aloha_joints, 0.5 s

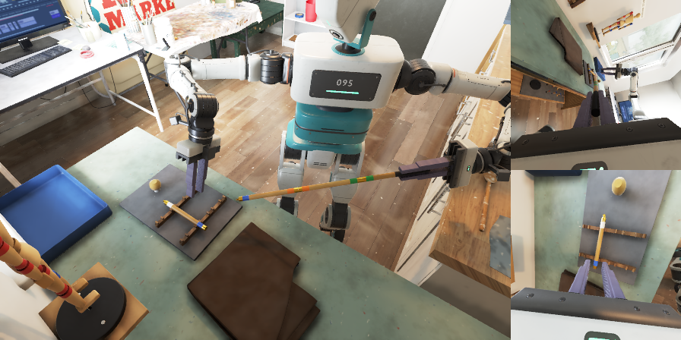R joints 101 76 -92 113 78 -87 151, 477 -412 968, 33 -15 -93, -84 39 -36, 29. L joints 3 86 -12 118 -18 50 -9, 387 175 1036, 18 -96 -21, -15 -24 96, 14. Torso joints 326. Base. Camera 971 -147 1612, -68 -11 -73, -15 99 -1
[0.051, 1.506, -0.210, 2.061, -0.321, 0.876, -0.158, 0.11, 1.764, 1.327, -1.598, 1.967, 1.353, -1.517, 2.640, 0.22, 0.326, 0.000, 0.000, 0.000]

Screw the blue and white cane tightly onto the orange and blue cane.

[0.127, 1.514, -0.292, 2.053, -0.304, 0.880, 0.369, 0.00, 1.633, 1.366, -1.649, 1.939, 1.247, -1.342, 2.641, 0.22, 0.326, 0.000, 0.000, 0.000]
